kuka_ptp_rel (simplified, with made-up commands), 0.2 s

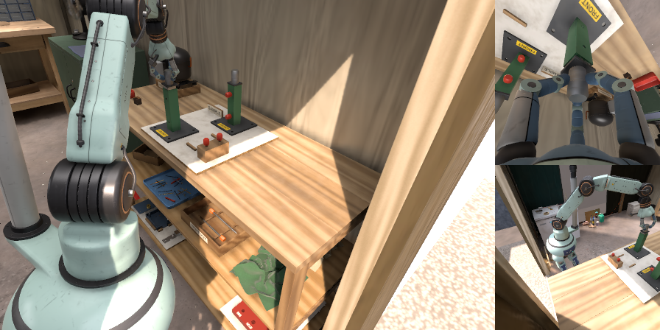R joints -38 32 64 -11 59 -44, 546 388 250, 30 13 -94, 7 98 16, 27, tips 0 -21 146, 20 10 145, -18 10 145. Torso joints 273. Base. Camera -240 -460 630, 70 43 -57, 55 -84 5

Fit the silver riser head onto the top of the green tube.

PTP_REL {A1 0.08, A2 0.16, A3 1.33, A4 -0.13, A5 -1.48, A6 0.23}
GRIP(12.0)
